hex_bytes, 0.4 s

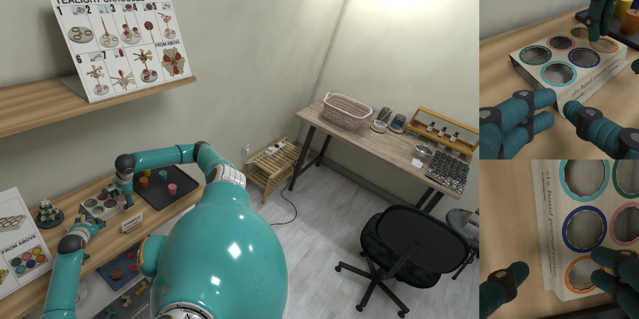R -322 950 874, -18 97 16, -76 -24 60, 54, tips 0 -35 145, 12 36 147, -12 36 146. L -388 951 758, -11 51 85, 99 0 13, 6, tips 0 12 145, 12 -11 147, -12 -11 147. Base. Camera 1807, 11 60 79, 98 -17 0

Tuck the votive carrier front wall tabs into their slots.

80080C7EB7EB7FE8009788008148058007EC7FC8007E6801800800800800800800F33800800800800800800800800800800800800
